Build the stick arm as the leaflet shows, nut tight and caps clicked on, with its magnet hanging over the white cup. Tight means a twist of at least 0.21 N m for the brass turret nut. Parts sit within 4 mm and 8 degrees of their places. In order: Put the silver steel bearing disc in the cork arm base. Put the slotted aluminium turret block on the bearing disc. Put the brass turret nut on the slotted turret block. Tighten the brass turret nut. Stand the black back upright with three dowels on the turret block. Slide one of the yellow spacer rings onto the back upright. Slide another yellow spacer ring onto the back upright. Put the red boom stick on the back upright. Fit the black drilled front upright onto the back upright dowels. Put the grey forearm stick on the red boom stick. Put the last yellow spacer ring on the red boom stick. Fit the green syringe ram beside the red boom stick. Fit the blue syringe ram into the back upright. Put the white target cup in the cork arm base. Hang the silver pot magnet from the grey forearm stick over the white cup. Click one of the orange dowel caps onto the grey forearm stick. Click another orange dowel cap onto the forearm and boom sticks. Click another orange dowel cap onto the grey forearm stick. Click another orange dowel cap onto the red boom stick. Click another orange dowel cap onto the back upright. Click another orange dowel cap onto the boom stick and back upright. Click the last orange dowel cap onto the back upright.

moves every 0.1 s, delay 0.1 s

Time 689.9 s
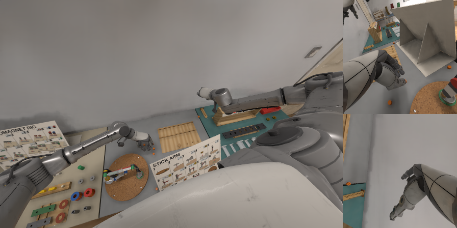C552 R558647405538571560416500554074t509490633i517612634m506547580r489543571e623563321 L455687322508595470404500473011t516463634i525436635m507436635r489435631e378608267 E476552

R500544502500498500500t502511501i500488501e490535503
R499548502t502510500i500490500e488540501
R500551501500498500500t502510500i500490500e487543498
R500550501t502510500i500489500e485544496
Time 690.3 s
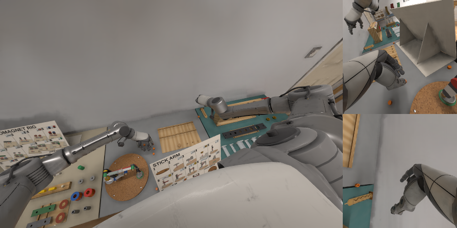C552 R558670406536571560414500551051t511504634i516595635m506547580r489543571e618581321 L455687322508595470404500473011t516463634i525436635m507436635r489435631e378608267 E476552

R500550501501498500500t502510500i500489500e483545494
R499550502t502510500i500489500
R499550502500498500500t502510500i500489500
R499548501t502509500i500489500
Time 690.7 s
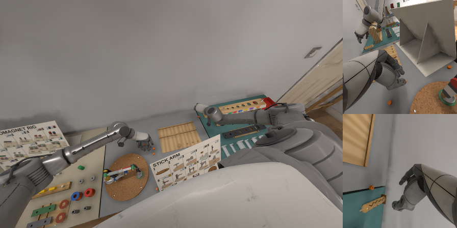C552 R558690408535570562413500550034t513515634i516583636m506547580r489543571e612596319 L455687322508595470404500473011t516463634i525436635m507436635r489435631e378608267 E476552

R500542498t501508500i500489500e477540488
R501532497t501507500i500495500e480529492
R500517498t501508500i499495500
Rt500500499i500496499
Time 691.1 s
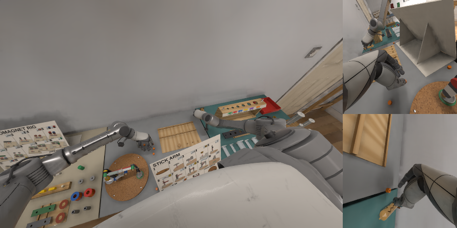C552 R559706408535571562413500549019t514524634i517573636m506547580r489543571e604612314 L455687322508595470404500473011t516463634i525436635m507436635r489435631e378608267 E476552

Rt500504499i501491498m500500498r500500498
R500498499t500501500i500499500m501500500r500500501
Rt500503501m500500501r500500501
Rt500502501m500500501r500500501
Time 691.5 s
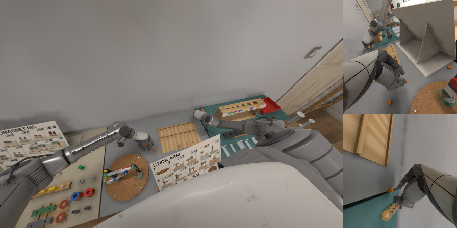C552 R559707408535571562413500549013t515528634i517568635m507547579r489543571e603613314 L455687322508595470404500473011t516463634i525436635m507436635r489435631e378608267 E476552

Rt500502500i500498500
Ri500501500
Rt500501500
Rt500501500
R499498499
R499497499
